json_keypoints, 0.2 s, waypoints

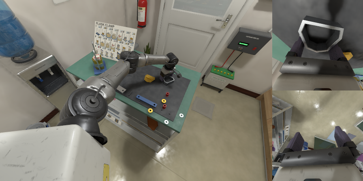R 479 -335 299, 0 0 -100, 0 -100 0, 94. L 486 667 32, 0 0 -100, -93 -36 0, 75. Base. Head 83 53. Camera 169 74 675, 7 60 -80, 99 -12 0
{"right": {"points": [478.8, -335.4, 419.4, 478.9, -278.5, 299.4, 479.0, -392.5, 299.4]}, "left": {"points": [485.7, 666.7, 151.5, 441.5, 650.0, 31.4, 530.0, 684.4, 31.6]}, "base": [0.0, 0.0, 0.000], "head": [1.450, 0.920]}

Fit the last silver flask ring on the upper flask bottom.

{"right": {"points": [479.0, -335.1, 419.5, 479.1, -278.2, 299.4, 479.1, -392.2, 299.5]}, "left": {"points": [485.7, 666.6, 162.5, 446.0, 652.1, 42.4, 525.5, 682.2, 42.6]}, "base": [0.2, -0.2, 0.000], "head": [1.448, 0.920]}
